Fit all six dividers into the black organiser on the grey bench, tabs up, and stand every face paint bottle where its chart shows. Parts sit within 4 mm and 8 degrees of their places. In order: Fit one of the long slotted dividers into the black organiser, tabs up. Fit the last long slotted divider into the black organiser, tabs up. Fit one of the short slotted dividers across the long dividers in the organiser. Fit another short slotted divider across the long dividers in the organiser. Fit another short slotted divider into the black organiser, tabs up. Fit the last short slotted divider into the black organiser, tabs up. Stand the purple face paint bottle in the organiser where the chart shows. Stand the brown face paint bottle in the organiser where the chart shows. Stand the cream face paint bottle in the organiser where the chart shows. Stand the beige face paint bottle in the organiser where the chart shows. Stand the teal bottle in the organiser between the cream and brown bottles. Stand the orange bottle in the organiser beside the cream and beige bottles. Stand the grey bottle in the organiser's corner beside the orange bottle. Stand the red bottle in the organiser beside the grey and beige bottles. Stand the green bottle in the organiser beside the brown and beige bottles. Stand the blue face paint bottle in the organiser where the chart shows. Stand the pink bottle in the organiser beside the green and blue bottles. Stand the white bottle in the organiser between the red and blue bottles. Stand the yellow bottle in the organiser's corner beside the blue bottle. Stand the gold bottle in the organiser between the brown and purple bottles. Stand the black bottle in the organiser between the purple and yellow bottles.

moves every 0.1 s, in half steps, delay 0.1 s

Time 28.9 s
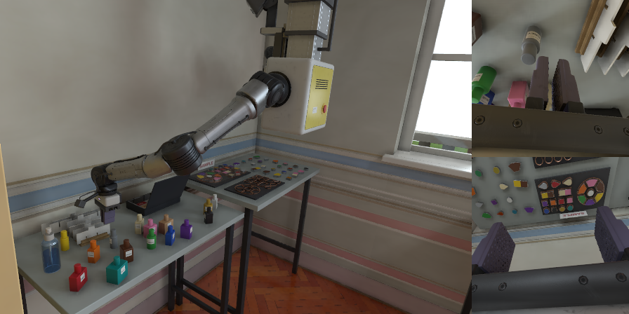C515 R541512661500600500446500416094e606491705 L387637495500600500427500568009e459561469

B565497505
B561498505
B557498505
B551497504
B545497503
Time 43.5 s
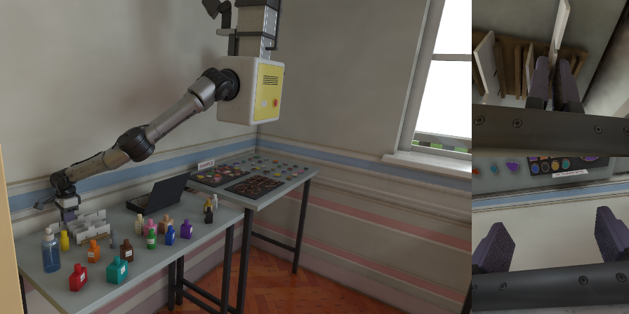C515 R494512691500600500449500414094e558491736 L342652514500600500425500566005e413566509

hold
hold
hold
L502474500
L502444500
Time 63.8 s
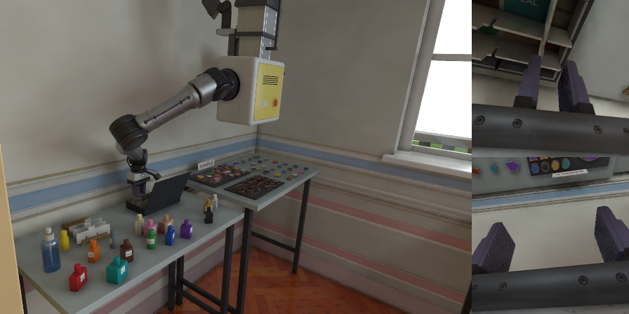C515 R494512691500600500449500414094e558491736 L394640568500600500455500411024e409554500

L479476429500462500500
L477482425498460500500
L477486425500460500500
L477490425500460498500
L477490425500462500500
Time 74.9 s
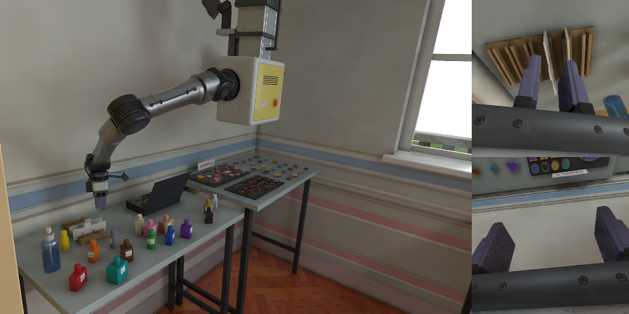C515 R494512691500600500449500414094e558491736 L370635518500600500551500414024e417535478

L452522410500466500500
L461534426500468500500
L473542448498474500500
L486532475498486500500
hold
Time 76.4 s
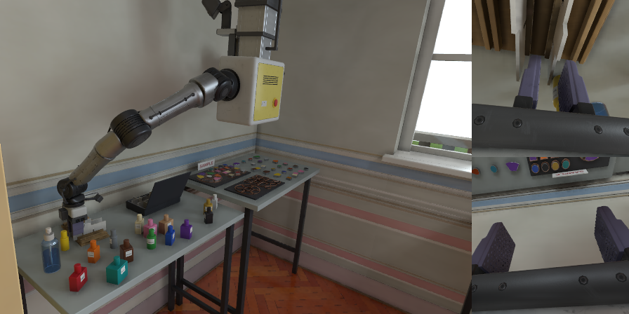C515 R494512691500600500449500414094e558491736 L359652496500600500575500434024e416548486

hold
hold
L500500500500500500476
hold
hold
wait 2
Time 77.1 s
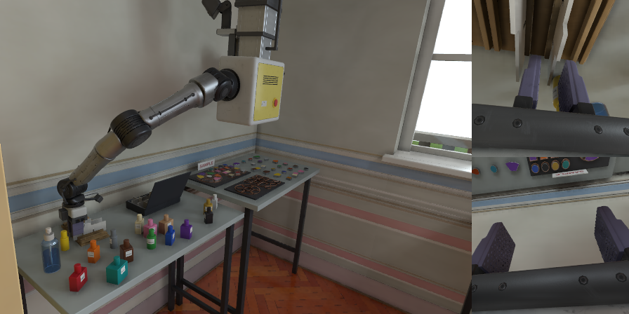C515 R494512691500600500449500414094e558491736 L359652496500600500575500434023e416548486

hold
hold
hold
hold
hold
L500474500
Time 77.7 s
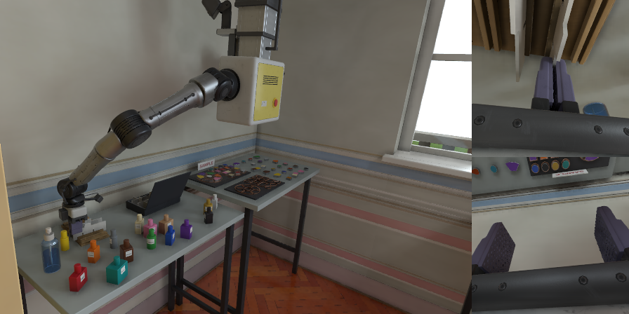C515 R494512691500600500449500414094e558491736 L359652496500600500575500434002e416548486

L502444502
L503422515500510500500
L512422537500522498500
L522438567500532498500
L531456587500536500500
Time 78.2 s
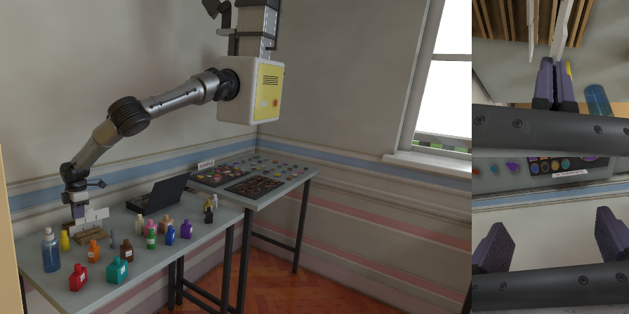C515 R494512691500600500449500414094e558491736 L361636501500600500568500427002e417537479

L535472598500538500500
L536480602500538498500
L538488603502538498500
L538490603502536500500e484516521
L538492601500536500500e481518527
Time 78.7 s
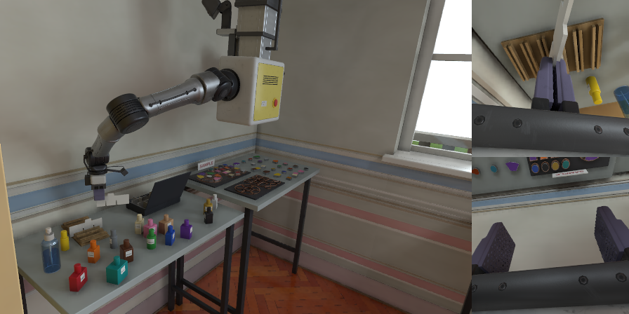C515 R494512691500600500449500414094e558491736 L370630527500600500539500408002e416535479

L538494603500538500500
L540496603500538500500
L542498601500538498500
L540500601500538498500
L540502601500538500500
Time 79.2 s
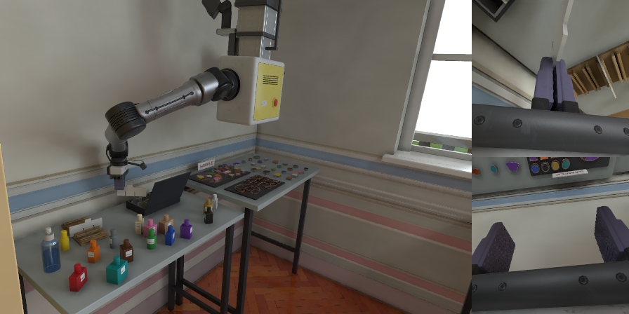C515 R494512691500600500449500414094e558491736 L380629554500600500506500400002e411542488

L543504599500536500500
L545506600500536500500e476536563
L543506599502538500500
L543510599500538500500
L545520596500538500500
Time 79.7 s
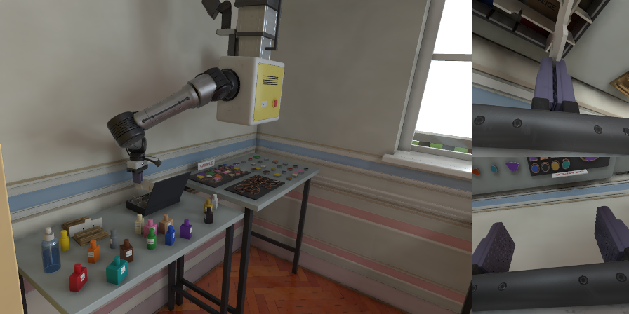C515 R494512691500600500449500414094e558491736 L391630580500600500472500404002e406552504

L542530591500536500500
L534542571500532500500
L522548547500526500500
L512534521500516500500
L503512507
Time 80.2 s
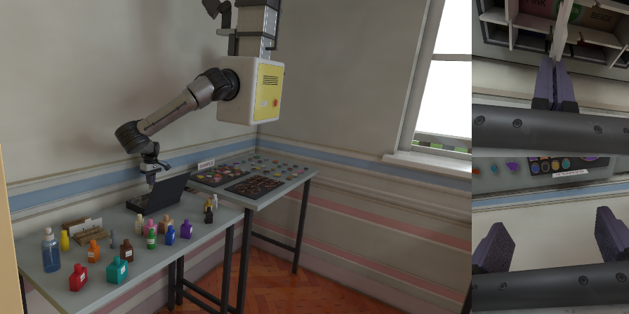C515 R494512691500600500449500414094e558491736 L400640599500600500446500416002e404563522

hold
hold
L500508500
L500516498
L500522498e501502506
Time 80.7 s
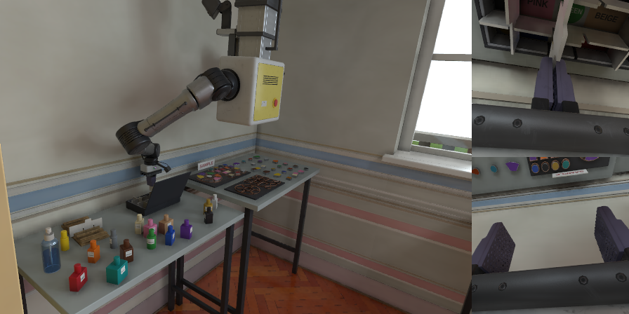C515 R494512691500600500449500414094e558491736 L400641599500600500445500417002e405564523

L500524500
L500532500
L500540500
L500542500
L500528500500502500500
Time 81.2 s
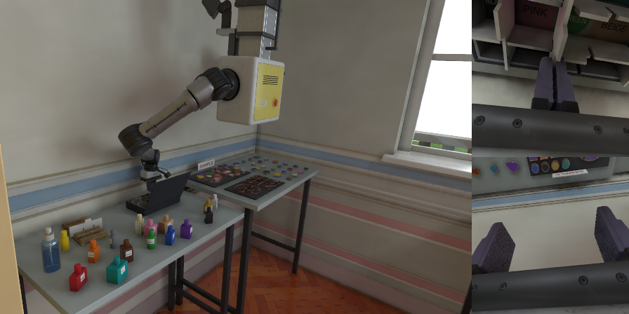C515 R494512691500600500449500414094e558491736 L400650599500600500445500416002e406566526

L500512500
hold
L500500500
hold
L500500500500500500512
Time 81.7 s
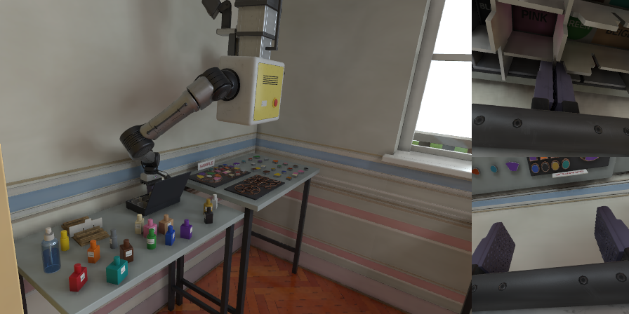C515 R494512691500600500449500414094e558491736 L400652599500600500444500417002e407568527

hold
L500500500
hold
hold
hold
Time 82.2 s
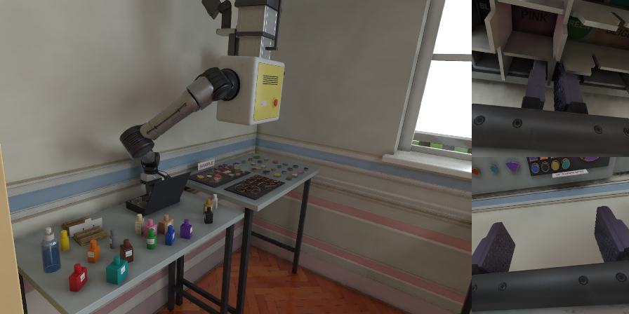C515 R494512691500600500449500414094e558491736 L400652599500600500444500417014e407568527

hold
hold
hold
L500472500500500500510
L499444496500502500500
L489436482500516500500
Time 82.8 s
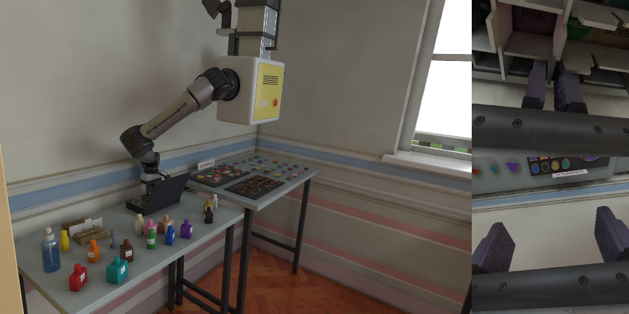C515 R495512691500600500449500414094e558491736 L400650599500600500444500417014e407567526

L485448463500532500500
L479464447500538500500
L475474438500540500500
L474484434500540498500
L474488432500540500500e495458450
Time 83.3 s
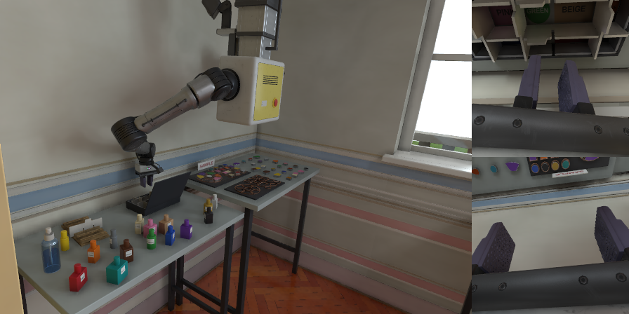C515 R494512691500600500449500414094e558491736 L396638589500600500425500434024e403557515

L474492432500538500500e499458453
L474492432500538500500
L474494432500538500500
L474496432500540500500
L472496432500540500500
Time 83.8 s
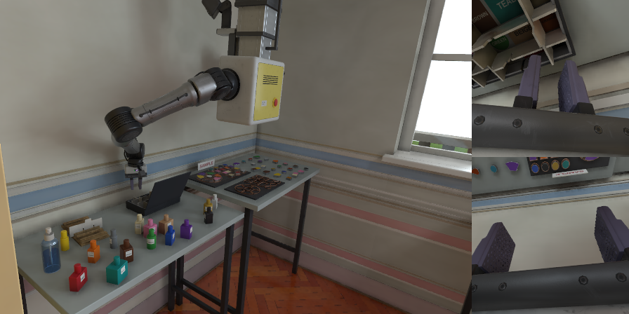C515 R494512691500600500449500414094e558491736 L389635571500600500406500465024e404547502

L472498432500540500500
L474500432500540500500
L474500432500540500500
L474500432500538500500
L474502432500538500500
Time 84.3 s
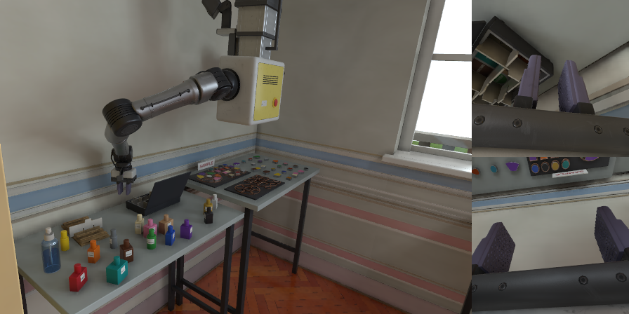C515 R494512691500600500449500414094e558491736 L382635553500600500400500501024e407540492

L474504432500540500500
L472506432500540502500
L474508432500540502500
L474512432500540500500
L474518434498540500500
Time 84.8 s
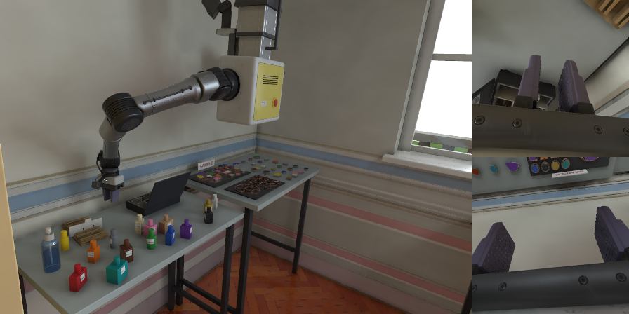C515 R494512691500600500449500414094e558491736 L375636535500600500407500536024e410535486

L475524438498538500500
L482532454500534500500
L489534472500530500500e494512511
L494524487500518500500e494506509
hold
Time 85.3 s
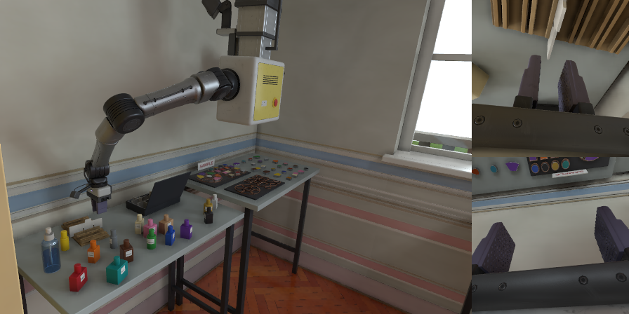C515 R494512691500600500449500414094e558491736 L370643521501600500423501564024e411536485

hold
hold
L500520500
L500536500
L502540500
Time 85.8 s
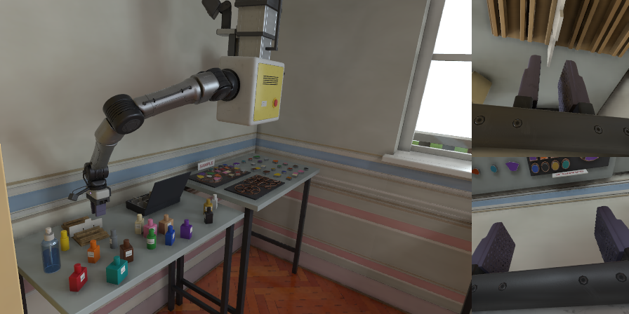C515 R494512691500600500449500414094e558491736 L369645520500600500425500566024e410537487

L500532500
hold
L500506500
L500500500
hold
L500500502500500500476
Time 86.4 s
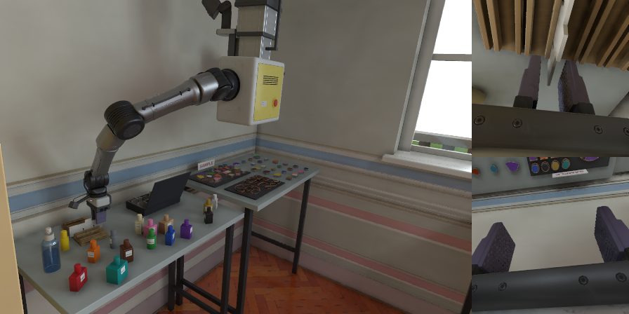C515 R494512691500600500449500414094e558491736 L369652520500600500425500566024e410542490

hold
L500500500
hold
hold
hold
hold
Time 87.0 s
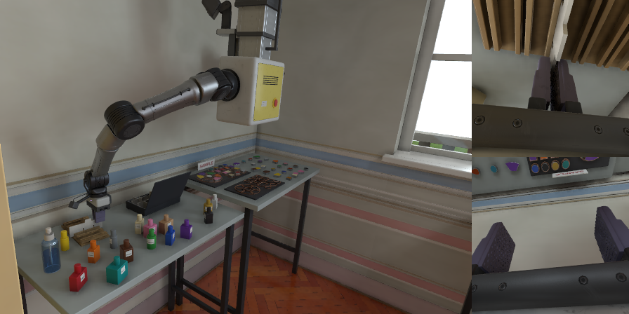C515 R494512691500600500449500414094e558491736 L369652520500600500424500566003e410542490

hold
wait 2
L500472500
L500446502500498500500
L502438513500490502500
L511448528500478500500
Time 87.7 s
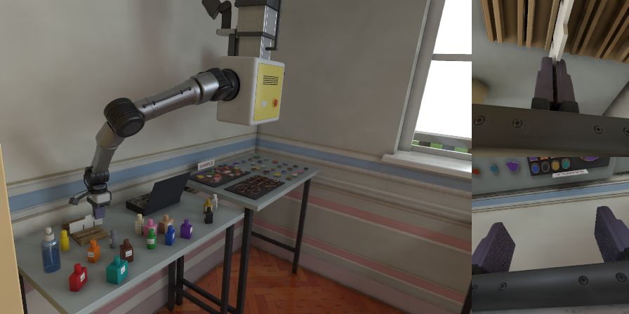C515 R494512691500600500449500414094e558491736 L369647520500600500424500565002e410538487

L517458542500470500500
L518464546500466500500
L517468550500464500500
L519472552500462498500
L519474552502462498500
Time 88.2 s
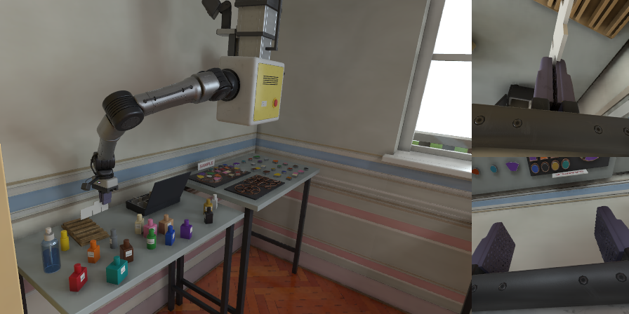C515 R494512691500600500449500414094e558491736 L373635531499600500410500543002e411533484

L520478555502462500500
L520484557500462500500e487504518
L520490559500464500500
L520494559500464500500
L522498557500462498500
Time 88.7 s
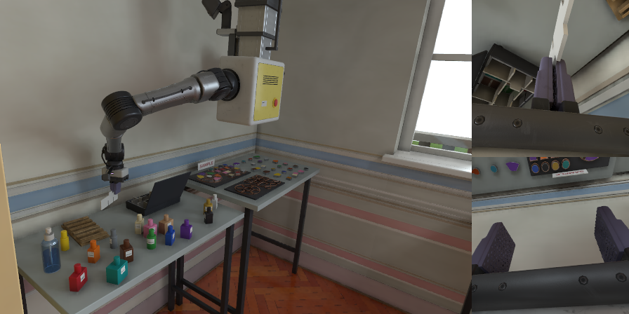C515 R494512691500600500449500414094e558491736 L378630545500600500401500510002e408534488

L522502557500462498500
L520502559500462500500
L520502559500464500500
L522502559500464500500
L522504559500462500500
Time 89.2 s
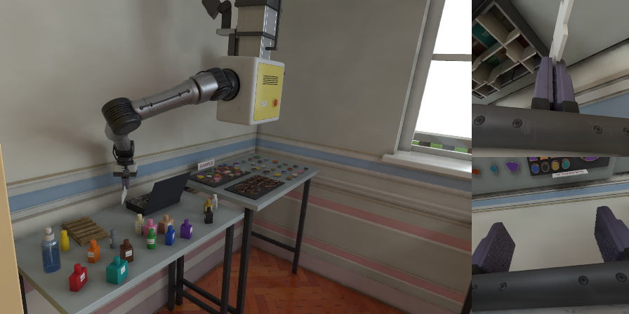C515 R494512691500600500449500414094e558491736 L384630560500600500403500476002e405540495

L522506559500462500500
L520508557500464500500
L520508557500464500500e488524541
L520510557500462500500
L520512559500462500500
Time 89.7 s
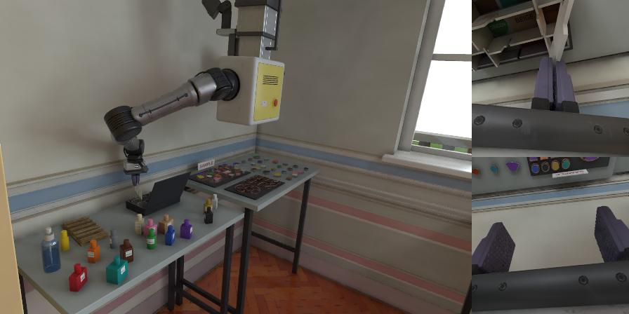C515 R494512691500600500449500414094e558491736 L389632576500600500416500445002e403548505

L520520555500462500500
L519526550500464500500
L514532535500468500500
L510534524500474500500
L504522511502484500500
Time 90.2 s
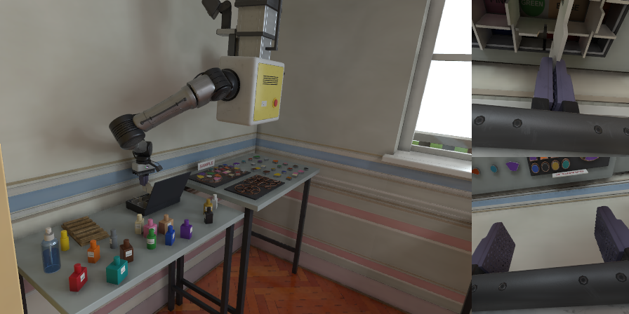C515 R494512691500600500449500414094e558491736 L394637589500600500439500421002e402557516

hold
hold
hold
hold
L500508500
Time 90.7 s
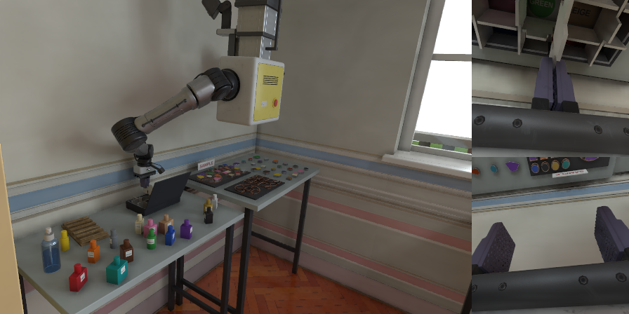C515 R494512691500600500449500414094e558491736 L394640591500600501445501417002e403559517

L500516500
L500522500
L500524500
L500534500
L500540500
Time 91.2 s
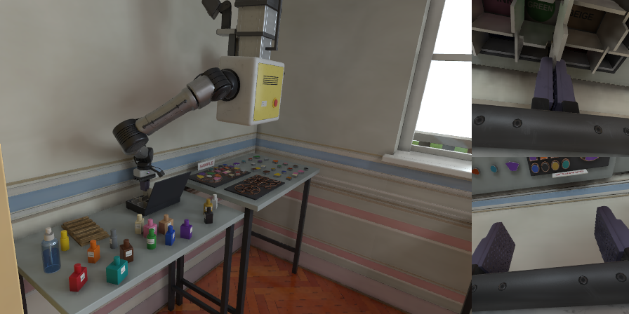C515 R494512691500600500449500414094e558491736 L394645591500600501444500417002e404561518

L500536500
L500526498
L500514500
hold
hold
